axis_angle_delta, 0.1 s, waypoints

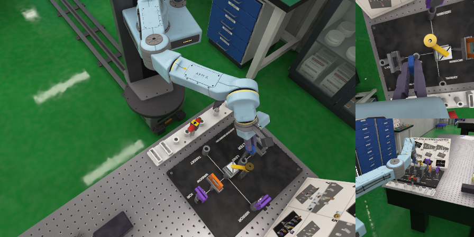R 829 46 155, 48 13 -87, 26 -97 1, 10. Camera 1010 -309 860, -44 22 -87, 40 92 3

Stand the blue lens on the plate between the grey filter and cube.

position: 0.7 0.1 -1.6; rotation: 0.43 0.38 -0.82 0.7; gripper: 0.0
